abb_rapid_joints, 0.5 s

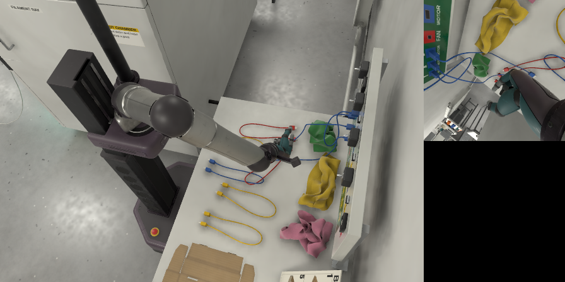R joints 30 56 27 102 53 33 30, 554 124 198, 14 98 -10, 20 -13 -97, 14, tips 15 26 124, 15 67 126, 7 44 74, -10 41 66, -22 39 60. Torso joints 807. Base. Camera 635 -531 1276, -27 45 -85, 94 30 -14
MoveAbsJ [29.9,55.7,27.2,102.0,52.7,33.5,30.4], vmax, fine, tool0;
g_MoveTo 14.1;
Set_thumb [14.7,26.3,123.9];
Set_index [15.3,67.1,125.7];
Set_middle [6.6,43.6,73.6];
Set_ring [-10.0,40.7,65.7];
Set_little [-21.6,39.2,59.6];
Set_torso [807.0];
Set_base [0.0,0.0,0.0];

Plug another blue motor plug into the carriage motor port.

MoveAbsJ [37.6,64.0,34.8,105.4,42.4,25.4,-5.5], vmax, fine, tool0;
Set_thumb [14.2,25.8,123.9];
Set_index [15.2,66.8,125.7];
Set_middle [6.5,43.7,73.8];
Set_ring [-10.0,40.6,64.9];
Set_little [-21.7,39.2,59.2];
